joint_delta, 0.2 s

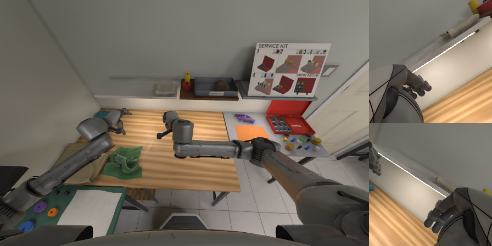R joints 46 22 -72 115 -3 -78 82, 573 97 302, 28 25 -93, 91 22 34, 39, tips 14 23 135, 25 79 136, 6 79 136, -11 79 131. L joints 9 55 -28 122 11 -54 57, 609 334 283, 33 -8 -94, -94 1 -34, 104, tips 9 10 133, 25 -112 135, 7 -112 136, -12 -113 131. Torso joints 900. Base. Head 0 48. Camera 134 2 817, 67 0 -75, 0 -100 0

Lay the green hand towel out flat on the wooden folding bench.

R499500500499498501500499t500501500i500499500m500499500r500499500 L499498502500500500498500t500499500i499499500m500500500r500500500 T475 B500500500
